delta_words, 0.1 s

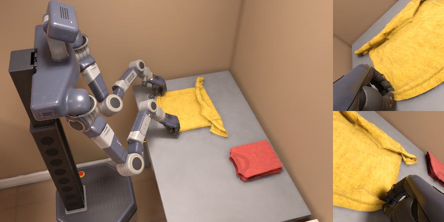R 26 1344 1128, 0 100 0, 99 0 15, 0, tips 18 46 121, 22 59 126, 4 57 125, -12 53 122, -28 55 110. L -39 1344 1397, 0 100 -1, -99 0 -15, 0, tips 16 -48 121, 20 -59 126, 4 -55 123, -13 -52 121, -28 -54 109. Base. Camera 2180, 0 73 68, 100 0 0

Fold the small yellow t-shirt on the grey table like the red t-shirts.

R right 3 up 11 away 1 tipaway 0t501519491i498482493m501492497r500499500l500499500 L right 3 up 11 away 1 tipaway 0t503482491i500519492m500504498r500500500 B500500500
